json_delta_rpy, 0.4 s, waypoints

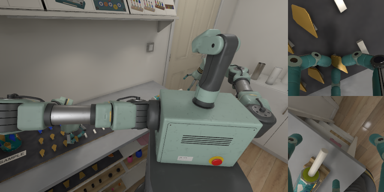R 725 -209 137, 29 24 -93, -72 -59 -38, 138, tips 0 -77 146, 66 38 147, -66 38 147. L 164 581 18, 0 0 -100, 58 -82 0, 20, tips 0 20 133, 15 -10 132, -14 -9 132. Base. Camera -335 196 659, 84 0 -54, 3 -100 5

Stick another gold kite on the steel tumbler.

{"right": {"position": {"x": 0.0, "y": 0.2, "z": 0.1}, "rotation": {"roll": 0.1, "pitch": 0.0, "yaw": 0.0}, "thumb": {"thumb_x": 0.0, "thumb_y": -0.8, "thumb_z": 0.6}, "index": {"index_x": 0.4, "index_y": 0.1, "index_z": -0.1}, "middle": {"middle_x": -0.1, "middle_y": 0.5, "middle_z": 0.5}}, "left": {"position": {"x": -0.1, "y": 0.1, "z": -0.1}, "grip": 0.03, "thumb": {"thumb_x": 0.0, "thumb_y": -4.2, "thumb_z": -2.5}, "index": {"index_x": -5.7, "index_y": 4.9, "index_z": -3.8}, "middle": {"middle_x": 4.3, "middle_y": 4.1, "middle_z": -2.3}}, "base": {"forward": 0.2, "left": 0.0, "turn_left": 0.0}}
